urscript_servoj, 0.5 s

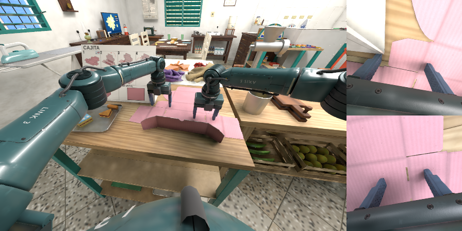R joints 102 20 -106 78 -81 77 -123, 546 -84 834, 11 0 -99, -2 -100 0, 80. L joints 94 11 -100 40 101 -87 24, 628 142 833, 0 -2 -100, -7 -100 2, 90. Torso joints 253. Base. Camera 110 10 1191, 76 9 -64, 12 -99 0
servoj([1.7760, 0.3479, -1.8544, 1.3602, -1.4214, 1.3514, -2.1404]) # right
rq_move(70) # right
servoj([1.6448, 0.1961, -1.7371, 0.6910, 1.7583, -1.5236, 0.4126]) # left
rq_move(46) # left
set_torso([0.253])
set_base([0.000, 0.000, 0.0000])

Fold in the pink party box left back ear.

servoj([1.7422, 0.3423, -1.8704, 1.3539, -1.4324, 1.3265, -2.1664]) # right
servoj([1.6232, 0.0813, -1.7233, 0.5107, 1.7583, -1.5437, 0.3341]) # left
set_torso([0.251])
set_base([0.000, 0.000, -0.0001])
